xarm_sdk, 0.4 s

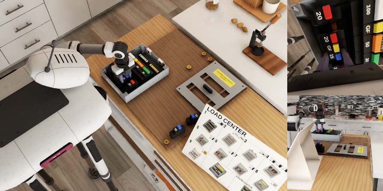R 477 95 85, 1 0 -100, 100 -1 1, 39. Base. Camera -8 -806 1476, 30 45 -84, 78 -62 -6
arm.set_servo_cartesian([477.4, 94.8, 84.8, 179.4, -0.1, 89.2])
arm.set_gripper_position(304)
base.move(0.0, 0.0, 0.0)

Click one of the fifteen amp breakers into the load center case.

arm.set_servo_cartesian([477.4, 94.8, 82.8, 179.5, -0.1, 89.1])
arm.set_gripper_position(389)
base.move(-0.2, -0.1, 0.0)
